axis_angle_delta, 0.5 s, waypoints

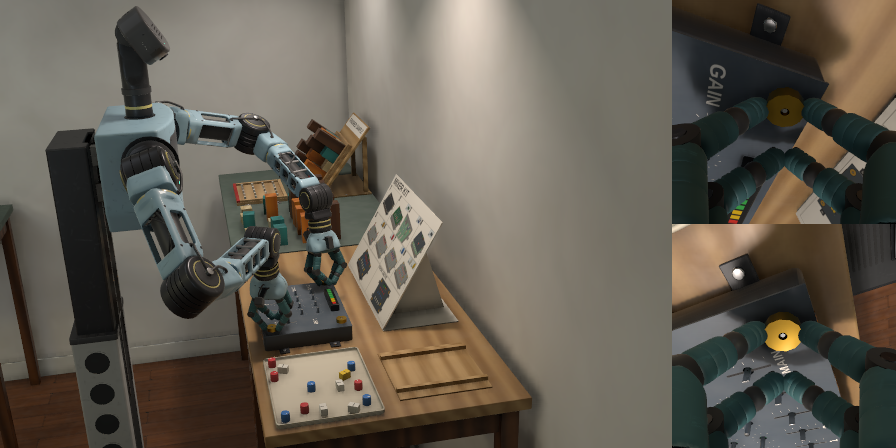R 307 -143 60, 6 18 -98, -94 34 1, 18, tips 19 -17 131, 19 16 131, -19 6 127, -19 -7 127. L 473 51 59, 6 -18 -98, 94 33 0, 19, tips 18 18 130, 19 -17 131, -19 -6 127, -19 7 127. Base. Camera 181 -1826 902, 16 93 -34, 98 -18 -4

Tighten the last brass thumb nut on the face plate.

right position: 1.1 -1.2 0.0; rotation: 0.00 -0.01 -1.00 60.8; gripper: 0.3; thumb: 0.0 0.7 -0.3; index: 0.0 -1.2 -0.4; middle: 0.0 -0.3 -0.2; ring: 0.0 0.3 -0.1
left position: -1.7 0.4 0.0; rotation: 0.00 0.00 -1.00 60.7; gripper: 0.4; thumb: 0.0 -0.6 -0.2; index: 0.0 1.1 -0.4; middle: 0.0 0.3 -0.1; ring: 0.0 -0.3 -0.1
base: 0.0 0.0 0.0
